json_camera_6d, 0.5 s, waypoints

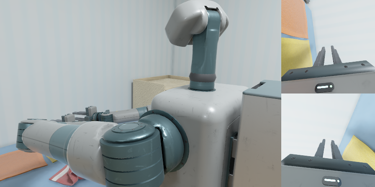R -412 142 1242, -87 -1 49, 8 98 16, 26. L -492 173 1096, -87 -1 50, -8 -98 -17, 26. Base. Camera 563, 1 -98 -22
{"right": {"position": [-0.412, 0.142, 1.242], "rotation": [0.484, -0.184, 0.856, 0.082, 0.983, 0.164], "gripper": 0.026}, "left": {"position": [-0.492, 0.173, 1.096], "rotation": [-0.491, 0.187, -0.851, -0.084, -0.982, -0.167], "gripper": 0.026}, "base": [0.000, 0.000, 0.000]}

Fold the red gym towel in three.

{"right": {"position": [-0.412, 0.142, 1.242], "rotation": [0.483, -0.183, 0.856, 0.081, 0.983, 0.164], "gripper": 0.026}, "left": {"position": [-0.492, 0.173, 1.095], "rotation": [-0.491, 0.186, -0.851, -0.083, -0.983, -0.167], "gripper": 0.026}, "base": [0.052, 0.075, 0.017]}
